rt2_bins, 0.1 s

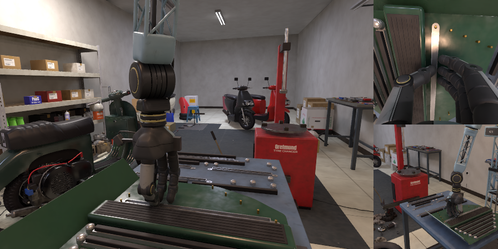R 670 12 872, 1 0 -100, -15 -99 0, 3, tips 0 -12 175, 30 15 177, 0 15 178, -30 15 177. Camera 524 501 1142, 14 -97 -18, -99 -13 -2

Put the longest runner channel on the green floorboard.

0 128 128 129 128 128 128 243 128 128 128 128 128 128 128 128 128 128 128 128
